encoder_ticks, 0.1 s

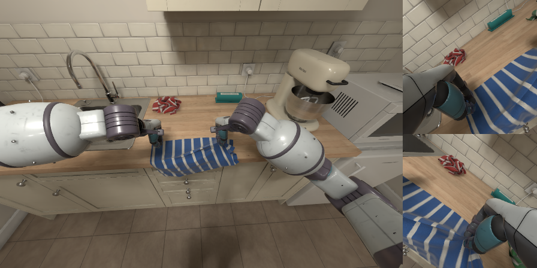R joints 59 41 -39 131 33 -98 49, 607 -135 983, -2 0 -100, 100 9 -2, 0, tips 22 47 154, 30 66 155, 6 62 155. L joints 108 58 -96 131 45 -73 77, 611 155 988, 1 0 -100, -100 8 -1, 0, tips 21 -50 152, 30 -64 154, 6 -63 154. Torso joints 483. Base. Head -5 45. Camera 195 -7 1449, 70 -6 -71, -9 -100 0
2717,2513,1605,3537,2427,928,2610,0,22,47,154,30,66,155,6,62,155,3274,2707,952,3544,2556,1221,2924,0,21,-50,152,30,-64,154,6,-63,154,483,0,0,2048,1992,2560

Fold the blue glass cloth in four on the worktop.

2717,2513,1605,3537,2427,928,2610,0,23,63,149,29,55,151,6,56,152,3274,2708,952,3542,2556,1223,2922,0,22,-52,152,30,-62,154,6,-63,154,483,0,0,2048,1992,2560
